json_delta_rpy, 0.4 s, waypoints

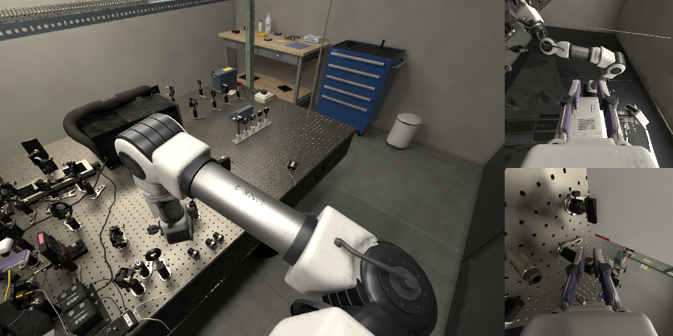R 646 -272 987, 69 -42 -59, 60 -13 79, 14. L 584 92 1251, -34 -93 10, 9 8 99, 29. Camera 115 -62 1651, 50 -55 -67, -73 -68 0

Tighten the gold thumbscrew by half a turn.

{"right": {"position": {"x": -0.6, "y": -0.7, "z": -0.2}, "rotation": {"roll": -1.9, "pitch": -9.5, "yaw": 0.4}, "grip": 0.26}, "left": {"position": {"x": -0.4, "y": 0.5, "z": 0.1}, "rotation": {"roll": 0.0, "pitch": -0.1, "yaw": 0.0}}}
